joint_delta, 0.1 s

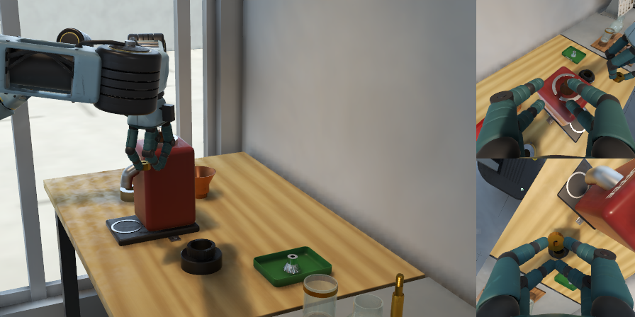R joints 81 41 -88 105 -98 88 -147, 457 -134 207, 1 0 -100, 86 51 1, 17, tips 19 -16 130, 19 17 130, -19 4 127, -19 -7 127. L joints 22 15 -18 111 48 -76 67, 538 41 266, 46 -66 -59, -82 -57 0, 33, tips 19 25 131, 19 -24 131, -19 -25 131, -19 24 131. Torso joints 706. Base. Camera -90 -1253 642, 53 78 -33, 83 -56 1

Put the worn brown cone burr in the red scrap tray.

R432573456562430430503485t500514494i500478491m500488493r500512493 L541467461468501490496501t500499500i500500500m500500500r500500500 B500500500
